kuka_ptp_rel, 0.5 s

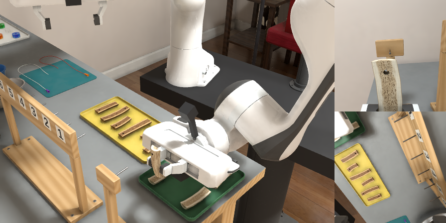R joints 129 -66 -71 96 -63 100 -184, 633 -196 363, 5 5 -100, 85 -53 2, 80. L joints 12 33 26 126 -155 83 -26, 638 23 133, 98 -11 14, -11 -99 -6, 21. Camera 1029 367 609, -63 -53 -56, -64 76 0

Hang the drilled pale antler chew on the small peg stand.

L: PTP_REL {A1 0.34, A2 0.96, A3 -0.66, A4 -0.58, A5 -1.26, A6 1.49, A7 0.25}
L: GRIP(0.0)
